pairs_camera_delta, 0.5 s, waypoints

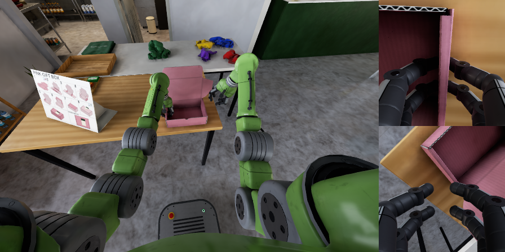R 149 -150 709, -28 33 90, -81 -59 -3, 20, tips 18 -18 146, 18 19 147, -18 18 147, -18 -18 147. L -145 -78 815, -1 53 85, -99 10 -8, 3, tips 18 11 146, 18 -8 146, -18 -9 146, -18 11 146. Base. Camera 1457, 0 -59 -81

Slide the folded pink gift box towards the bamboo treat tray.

R: position x=+0 y=+1 z=+0 rotation rx=+0.0 ry=+0.0 rz=-0.1 grip=-1 thumb thumb_x=+0 thumb_y=+0 thumb_z=+0 index index_x=+0 index_y=+0 index_z=+0 middle middle_x=+0 middle_y=+0 middle_z=+0 ring ring_x=+0 ring_y=+0 ring_z=+0 | L: position x=-1 y=+2 z=-2 rotation rx=+0.1 ry=-0.1 rz=+0.0 grip=-3 thumb thumb_x=+0 thumb_y=-21 thumb_z=-11 index index_x=+0 index_y=+29 index_z=-17 middle middle_x=+0 middle_y=+30 middle_z=-18 ring ring_x=+0 ring_y=-30 ring_z=-18 | base forward=+0 left=+0 turn_left=+0.0
